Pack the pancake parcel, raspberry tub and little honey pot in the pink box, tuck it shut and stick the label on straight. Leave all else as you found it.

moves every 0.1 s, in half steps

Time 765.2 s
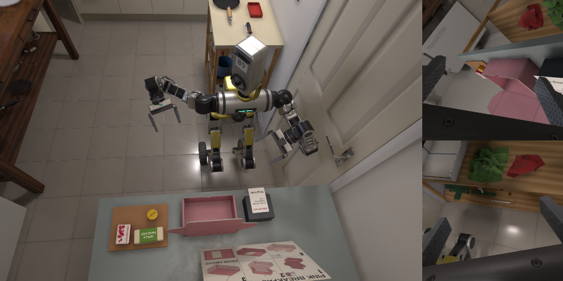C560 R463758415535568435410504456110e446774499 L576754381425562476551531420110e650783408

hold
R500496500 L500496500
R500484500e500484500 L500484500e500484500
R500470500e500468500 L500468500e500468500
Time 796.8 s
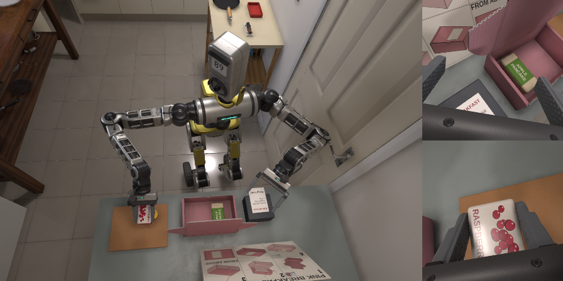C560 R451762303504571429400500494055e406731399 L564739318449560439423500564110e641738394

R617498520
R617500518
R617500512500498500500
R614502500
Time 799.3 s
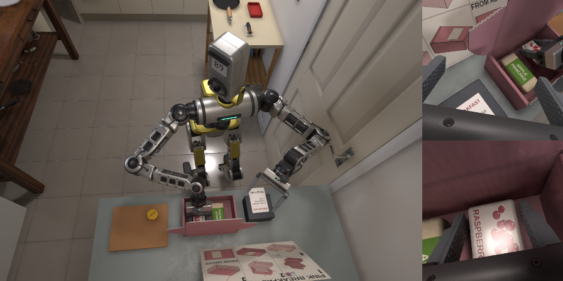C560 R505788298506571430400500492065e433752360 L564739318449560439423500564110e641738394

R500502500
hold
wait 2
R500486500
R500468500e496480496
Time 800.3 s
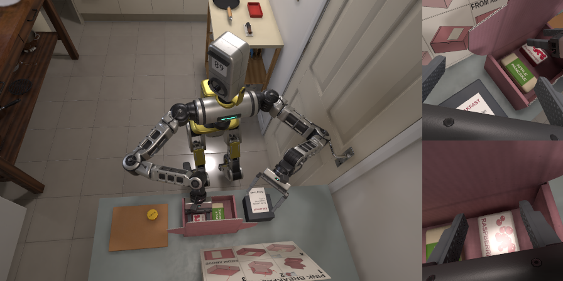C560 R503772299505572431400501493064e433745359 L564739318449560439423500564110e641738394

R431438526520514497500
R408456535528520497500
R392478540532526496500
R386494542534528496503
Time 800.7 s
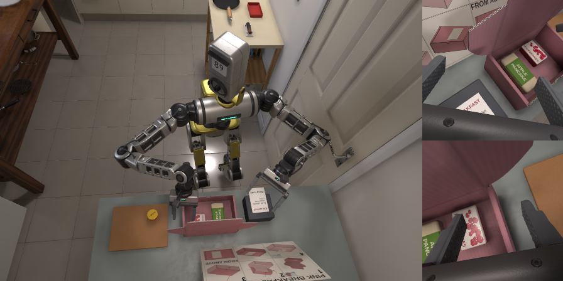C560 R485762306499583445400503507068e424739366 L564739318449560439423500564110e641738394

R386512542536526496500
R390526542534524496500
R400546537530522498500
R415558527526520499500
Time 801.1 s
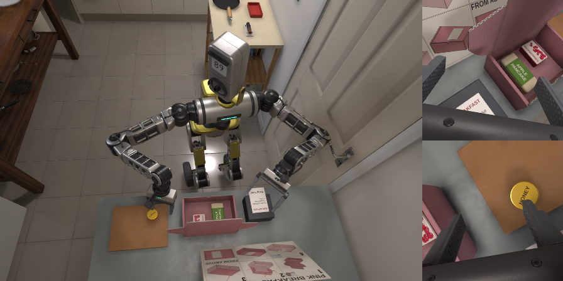C560 R462767315493594467403502525071e414737379 L564739318449560439423500564110e641738394

R438562509518514499500
R458556494512508499500
R475542487506504500500
R489526487
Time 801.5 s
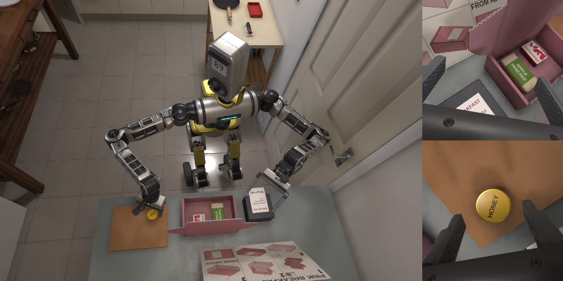C560 R452779315492597478405500533071e412737383 L564739318449560439423500564110e641738394

R498512492
R500504498
hold
hold
R498506498
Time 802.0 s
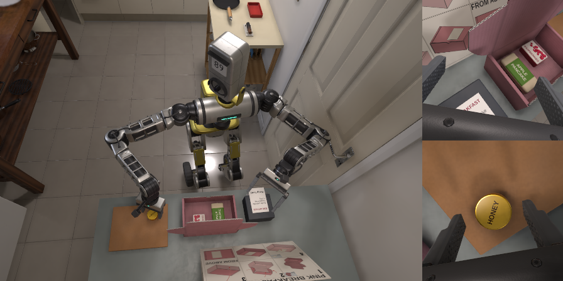C560 R451781314492597477405500533071e412738383 L564739318449560439423500564110e641738394

R498512496
R496522496
R498528498
R498526498
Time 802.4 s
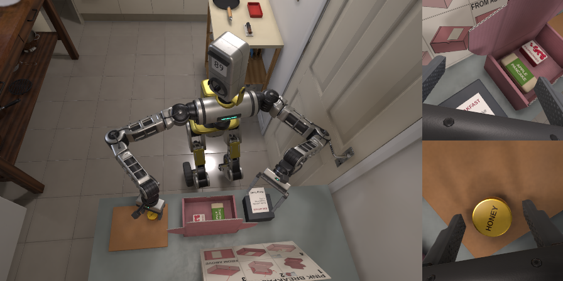C560 R451785313492597477405500533071e412738383 L564739318449560439423500564110e641738394

R500518500
R500510500
hold
hold
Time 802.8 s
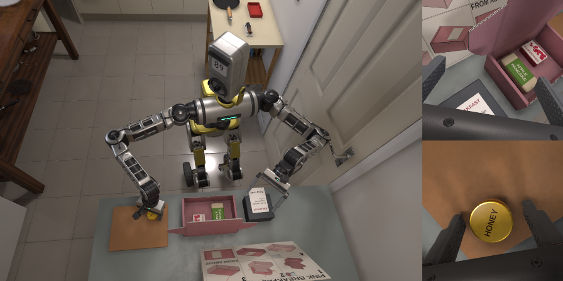C560 R451788313492597477405500533071e412739383 L564739318449560439423500564110e641738394

R500500500500500500474
hold
hold
hold
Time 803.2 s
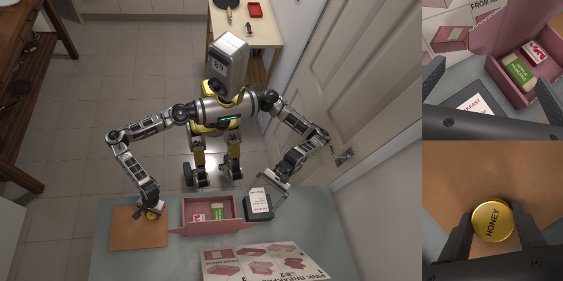C560 R451788313492597477405500533047e412739383 L564739318449560439423500564110e641738394

R500500500500500500490
R500500500500500500490
R500500500500500500490
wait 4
R500488500
R502474500
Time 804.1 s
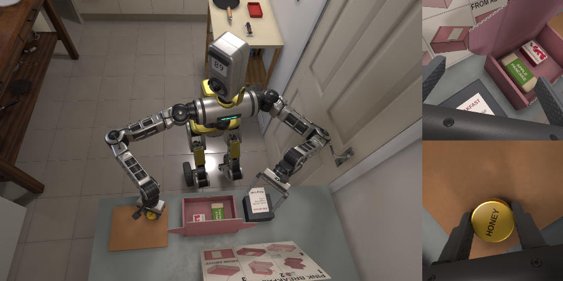C560 R450787313492597477405500533046e412738383 L564739318449560439423500564110e641738394

R514454501500498500500
R528438505500494500500
R551428509500488500500e516490469
R573426512500484500500e524488457
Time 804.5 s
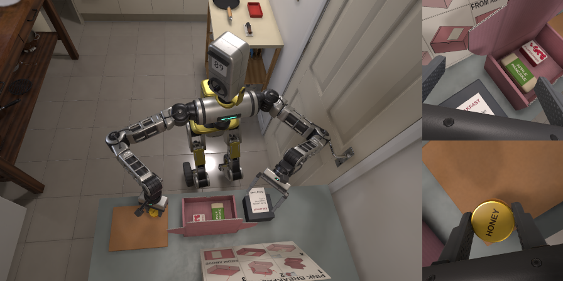C560 R457775314494597477404500528046e414737380 L564739318449560439423500564110e641738394

R593442515500480500500e537494444
R605462516500476500500
R615482518500474500500
R621494520500474500500
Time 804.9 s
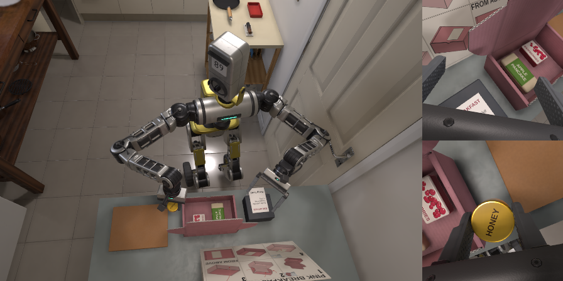C560 R479765318497597476401500511046e423737367 L564739318449560439423500564110e641738394

R619500520500474500500
R609500518500476498500e559488449
R581500514502482498500e548480463
R553500509500488500500
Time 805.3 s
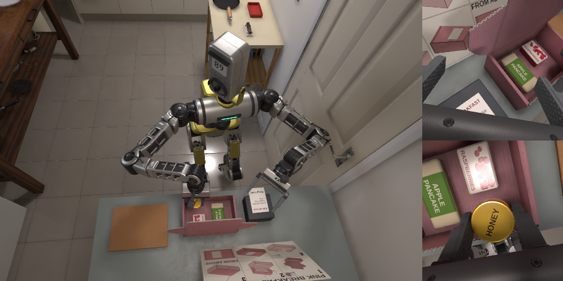C560 R501765322501597476400500494046e436736356 L564739318449560439423500564110e641738394

R526502503500494500500
R508500500
R500498500
hold
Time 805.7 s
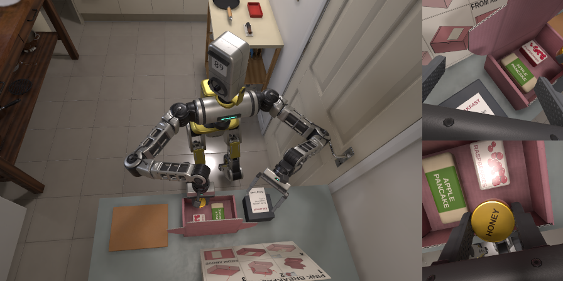C560 R505765322502597476400500492046e438736354 L564739318449560439423500564110e641738394

R500502500
R498510498
R498524498
R498542498
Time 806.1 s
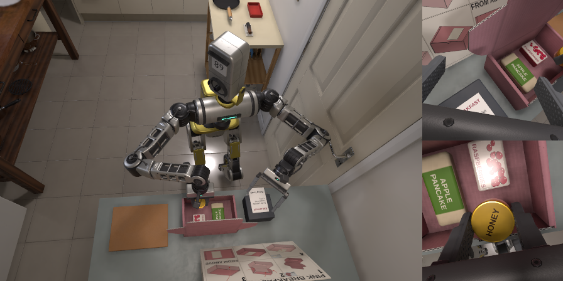C560 R505769322502597476400500492046e438737354 L564739318449560439423500564110e641738394

R500558498
R500566500
R500568500
R500560500
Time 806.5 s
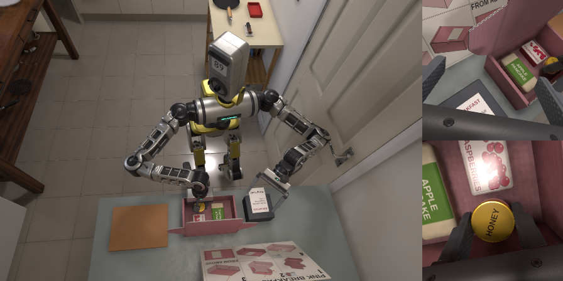C560 R504783321502597476400500492046e436742356 L564739318449560439423500564110e641738394

R500548500
R500530500
R500516502500500500510
R500506500
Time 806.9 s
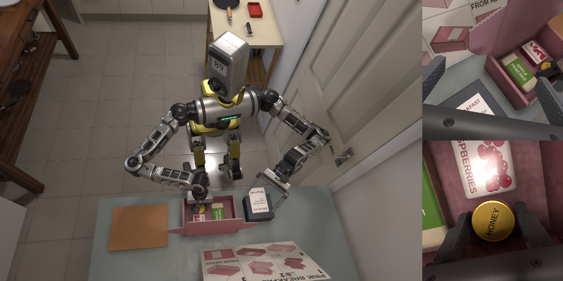C560 R505789322502597476400500492056e435745357 L564739318449560439423500564110e641738394

hold
hold
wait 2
R500486500
R500470500
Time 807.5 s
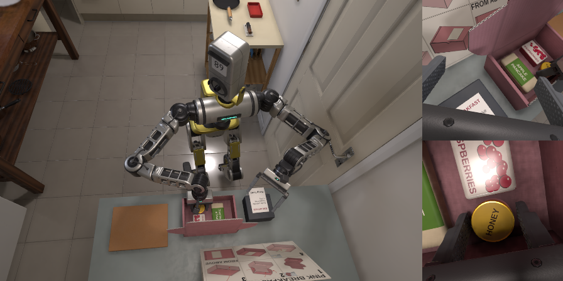C560 R504789322502597476400500492056e435745357 L564739318449560439423500564110e641738394

R500446502
R498428502500498500500
R494414502498496498500
R488406507494492496500
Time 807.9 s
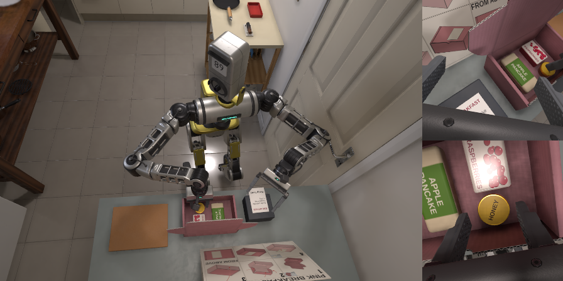C560 R504774322503597475400501490056e436740356 L564739318449560439423500564110e641738394

R479400513490488495500
R471398518488484493500
R465404514486478493500
R460414508481476491503
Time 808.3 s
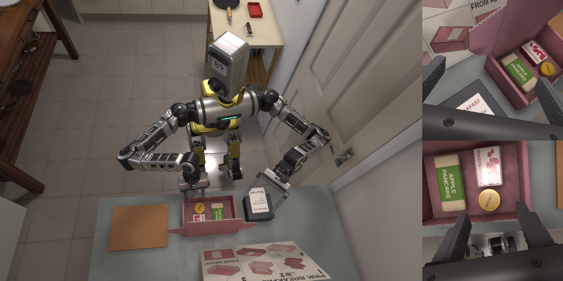C560 R498752325511594467403504478056e429732360 L564739318449560439423500564110e641738394

R456438492477472489500
R451462477475468487500
R448482463475464485500
R448492455473462485500
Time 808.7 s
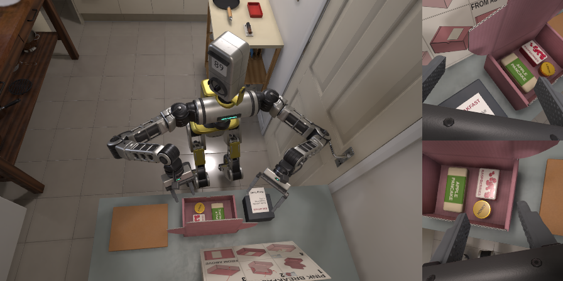C560 R488742321529585456411507455059e417733374 L564739318449560439423500564110e641738394

R449498445471462486500
R450500433471464486500 L500502494500500500475
R456502420473468487500 L492514470
R463506416475472489500 L485526445500500500460
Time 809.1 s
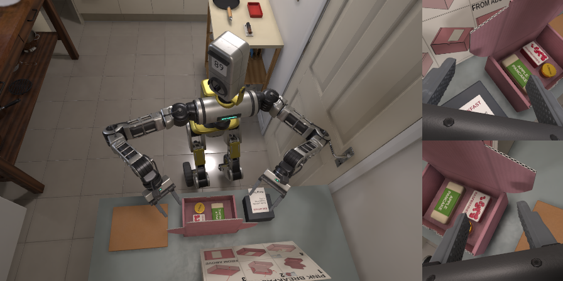C560 R477742307550571451427504432059e410734386 L563740316449560439423500564085e640739392

R474508431482478493500 L480530431500500500475
R484506455488486495500 L483528435
R493500478 L490516460
R498500494 L497506486
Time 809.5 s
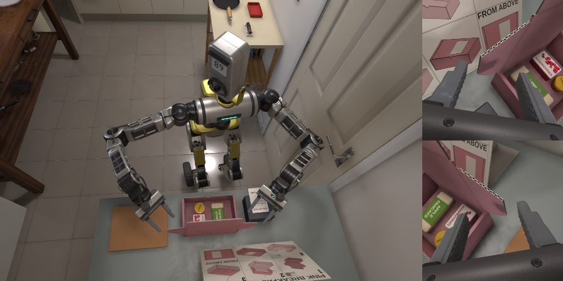C560 R473743296559564450435500424059e412735383 L560746303449561439424500565060e632741386

hold
L502500500500500500500
hold
hold
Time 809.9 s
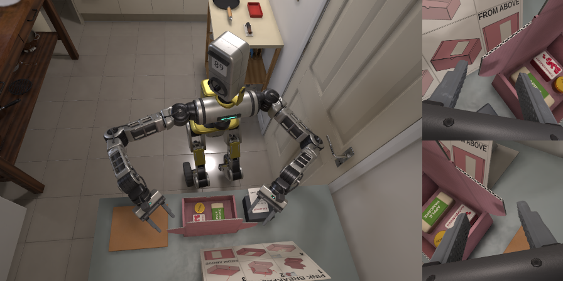C560 R473743296558564450435500424059e411735383 L560746303449561439424500565060e632741386

L500498500
R502500496 L500498498 B499500500
R504500492 L502500492 B496500500
R503500488 L503500488 B494500500
R503498484 L503498484 B491500500
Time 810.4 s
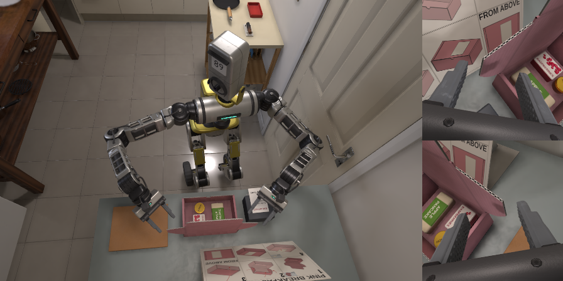C560 R473743296558564450435500424059e412736383 L560746303449561439424500565060e631741387

R505500478e511500479 L505498478 B489500500
R507500476e511500479 L505500476 B488500500
R507498474e515500475 L507500474 B487500500
R506500470e517502473 L509500472 B485500500
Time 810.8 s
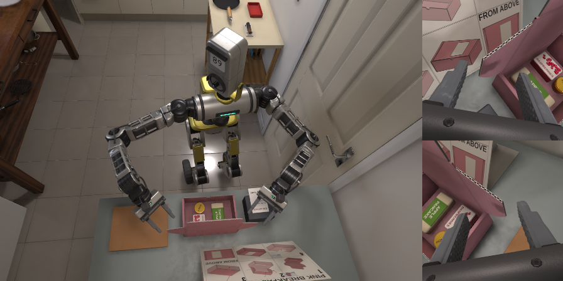C560 R473743295558564450435500424059e413736383 L560746302449561439424500565060e627740390

R508500470 L508498470 B484500500
R509500472 L508500470 B485500499
R508500470 L506500470 B485500499
R507500472 L507500472 B486500500
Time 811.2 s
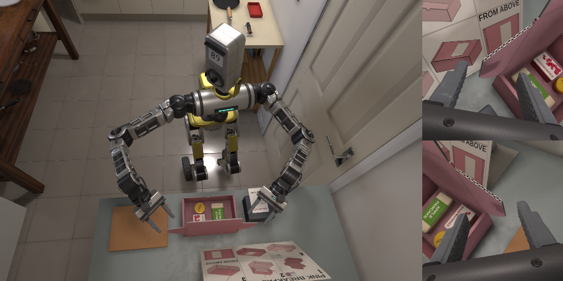C560 R473743295558564450435500424059e416737384 L560746302448561439424500565060e622739393

R507500476 L505500476 B487500500
R505500478 L507500478 B489500500
R503502480 L505502482 B491500500
R503500486 L503500488 B493500500
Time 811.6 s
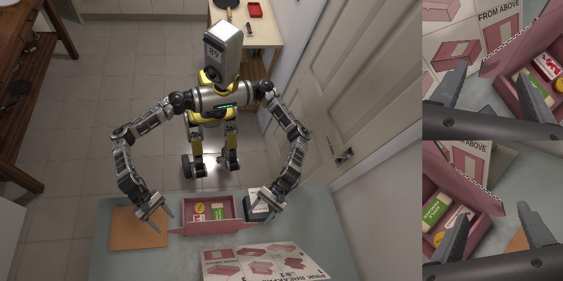C560 R473743295558564450435500424059e418737385 L560746302449561439424500565060e617739396

R504500492 L502500492 B495500500
R502500496 L502500494
hold
hold
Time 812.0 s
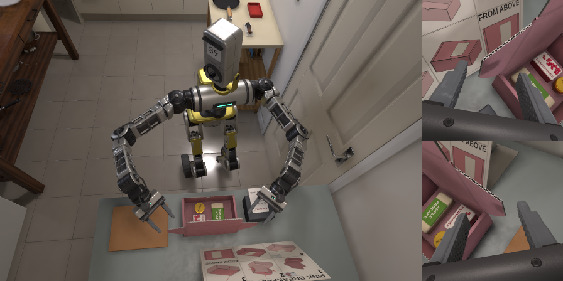C560 R473743296558564450435500424059e419737385 L560746302449561439424500565060e616738397

hold
hold
R506506496500500500497 L496506494500500500497
R513514489500500500492 L489514489500500500491
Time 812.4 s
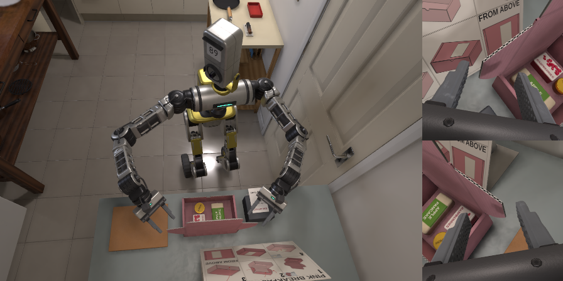C560 R474744295558564450435500424051e419737385 L559746301448560439424500565051e616738397

R523526483 L481524481
R529532478500498500486 L477528477500500500486
R529530478 L479526477
R521524483500500500489 L483522481500498500490
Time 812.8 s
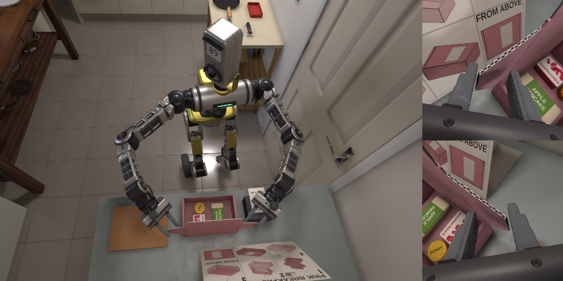C560 R479750290559564451435500424028e422739381 L555752297449561439423500564028e610740394

R512512491 L489514491
R510510501500498502490 L490510501502500500491
R506508508 L494508508
R501508514502500502491 L497508514502502498492
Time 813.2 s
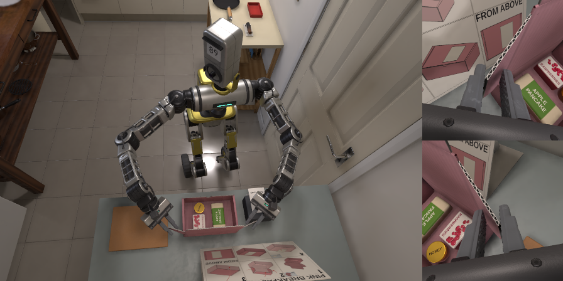C560 R481750292559564451436500423012e423739381 L554752298448560439424500564013e609740394

R501508518502500500491 L495506518
R495508518500502500494 L499506518500500500494
R499508520500502502495 L497506520
R495508516 L503506518
